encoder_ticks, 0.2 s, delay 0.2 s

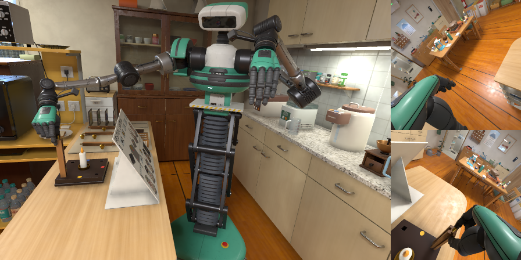R joints 58 45 -13 21 74 -76 -70, 528 -547 1027, -4 14 -99, 89 46 3, 5, tips 15 35 124, 15 65 125, 7 45 63, -10 43 56, -22 42 50. L joints 62 33 -35 103 41 -103 37, 535 167 1268, 0 0 -100, -100 0 0, 96, tips 15 12 123, 21 -106 124, 4 -106 125, -13 -107 122, -28 -104 102. Torso joints 435. Base. Camera 1182 142 1367, -93 -20 -32, -23 97 6
2703,2562,1900,2282,2886,1180,1256,5,15,35,124,15,65,125,7,45,63,-10,43,56,-22,42,50,2749,2419,1648,3217,2515,876,2474,96,15,12,123,21,-106,124,4,-106,125,-13,-107,122,-28,-104,102,435,0,0,2048

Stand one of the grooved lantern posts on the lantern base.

2720,2556,1895,2255,2881,1184,1242,6,15,34,125,15,66,125,7,45,63,-10,43,56,-22,42,50,2749,2418,1648,3216,2515,876,2474,96,15,12,123,21,-106,124,4,-106,125,-13,-107,122,-28,-104,102,435,0,0,2048
